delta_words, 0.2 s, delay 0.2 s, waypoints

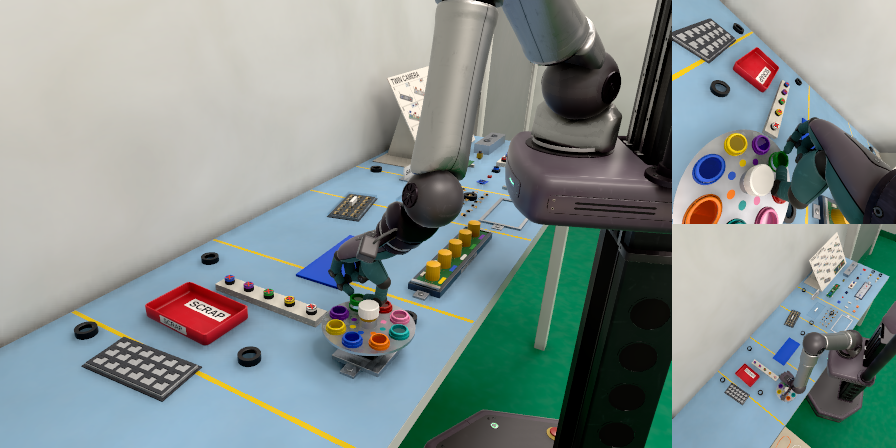R 36 453 726, 4 99 9, -76 -3 65, 11, tips 17 28 107, 18 63 108, 6 45 63, -10 43 56, -22 42 51. Base. Camera 517, 0 41 91, 100 0 0

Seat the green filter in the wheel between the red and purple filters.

R right 1 down 8 away 1 tipaway 1 close 11t500503498i501494497m500500500r500499501l500500500 B500500500
